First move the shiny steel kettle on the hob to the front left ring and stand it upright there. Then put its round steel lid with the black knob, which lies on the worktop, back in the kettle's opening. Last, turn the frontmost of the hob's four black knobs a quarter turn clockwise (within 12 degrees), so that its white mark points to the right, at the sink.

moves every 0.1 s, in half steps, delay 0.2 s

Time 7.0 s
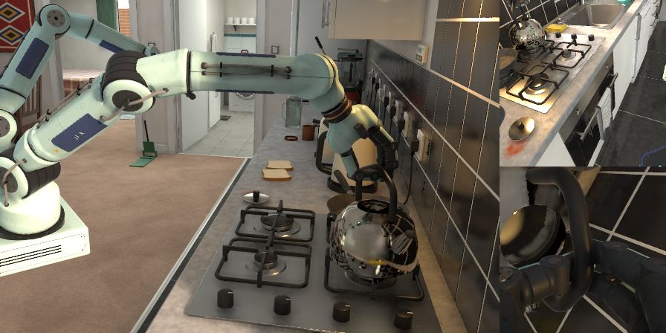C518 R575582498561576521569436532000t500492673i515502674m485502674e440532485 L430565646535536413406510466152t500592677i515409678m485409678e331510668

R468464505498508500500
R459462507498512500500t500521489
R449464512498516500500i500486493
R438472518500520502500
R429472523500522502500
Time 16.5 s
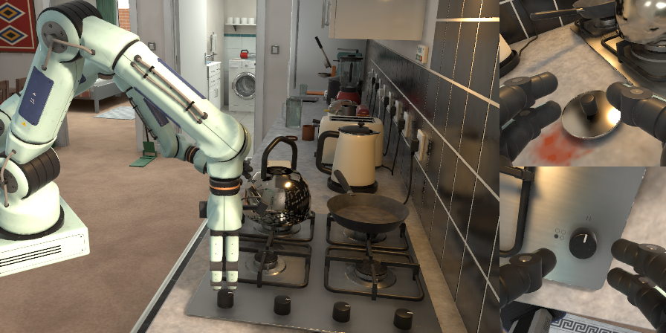C518 R490627466500600500503500400050t500463677i515536678m485535678e414509486 L495628625588526461456519412044t500534677i515467678m485467678e377541659

hold
R498500502 L506510497t500496500i500503500m500503500
L517524493t500494500i500505500m500505500
L525534490
L526534488t500495500i500505500m500505500
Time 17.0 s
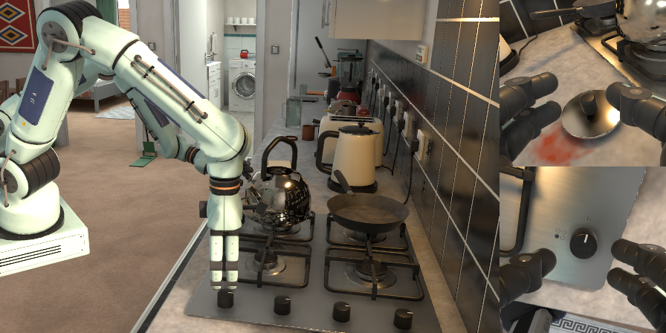C518 R490627466500600500503500400050t500463677i515536678m485535678e414509486 L496629625588526461456519412043t500533677i515468678m485468678e377542658

L524530488t500498500i500501500m500501500
L523524490t500495498i500504499m500504499
L519518493t500497500i500502500m500502500
L514512496t500496500i500505500m500505500
L508508497
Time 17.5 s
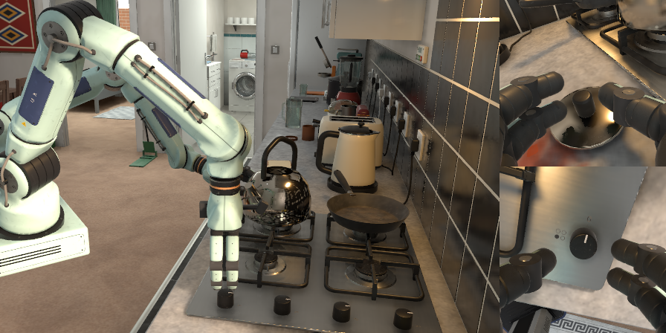C518 R490627466500600500503500400050t500463677i515536678m485535678e414509486 L504637621588526461456519412029t500525676i515474678m485474678e384550655

Lt500501500i500501500m500501500
Lt500496499i500502499m500502499
Lt500499500i500501500m500501500
Lt500496500i500504500m500504500
Lt500496501
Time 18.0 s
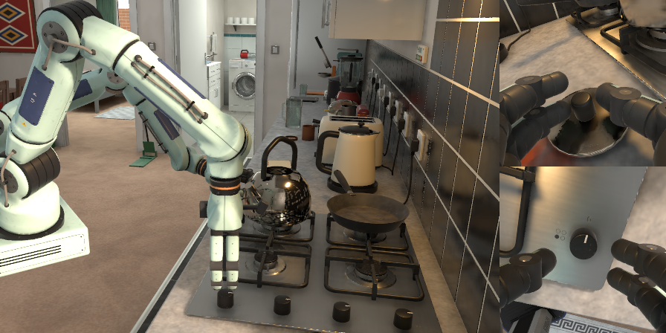C518 R490627466500600500503500400050t500463677i515536678m485535678e414509486 L505639620588526461456519412022t500522676i515478677m485478677e385552654

Li500504500m500504500
Lt500495500i500504500m500504500
Lt500501499i500504500m500499500
Lt500501499i500504500
Li500504500
